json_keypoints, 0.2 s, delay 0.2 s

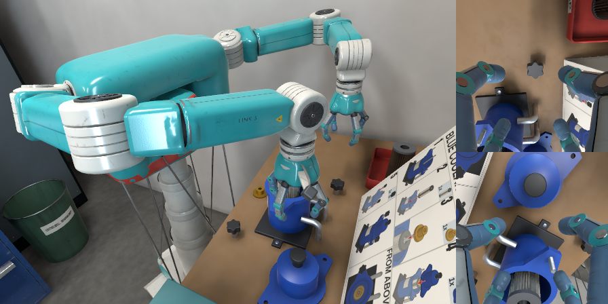R 486 5 193, -1 0 -100, -100 -3 1, 71, tips 0 -42 122, 42 0 123, 0 42 123, -42 0 123. L 437 308 194, 1 1 -100, 54 84 1, 71, tips 0 42 122, 43 0 123, 0 -42 123, -42 0 123. Base. Camera 713 -342 596, -64 54 -54, 69 71 -12
{"right": {"points": [487.2, 4.9, 313.0, 531.6, 6.7, 192.7, 440.7, 4.0, 193.4], "thumb": [0.0, -42.0, 122.5], "index": [42.3, 0.0, 122.7], "middle": [0.0, 42.3, 123.0], "ring": [-42.3, 0.0, 122.7]}, "left": {"points": [436.1, 307.2, 313.6, 461.5, 346.3, 194.0, 412.0, 269.8, 193.2], "thumb": [0.0, 42.1, 122.4], "index": [42.6, 0.0, 122.6], "middle": [0.0, -42.3, 122.9], "ring": [-42.2, 0.0, 122.7]}, "base": [0.0, 0.0, 0.000]}

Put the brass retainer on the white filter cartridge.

{"right": {"points": [519.4, -33.3, 278.8, 562.8, -21.9, 158.5, 474.3, -44.2, 159.1], "thumb": [0.0, -42.2, 122.5], "index": [42.4, 0.0, 122.7], "middle": [0.0, 42.3, 122.9], "ring": [-42.9, 0.0, 122.8]}, "left": {"points": [363.8, 232.1, 324.0, 390.1, 268.9, 203.8, 336.2, 195.2, 204.1], "thumb": [0.0, 42.3, 122.4], "index": [42.2, 0.0, 122.7], "middle": [0.0, -42.6, 122.9], "ring": [-42.5, 0.0, 122.7]}, "base": [-0.1, 0.0, 0.000]}
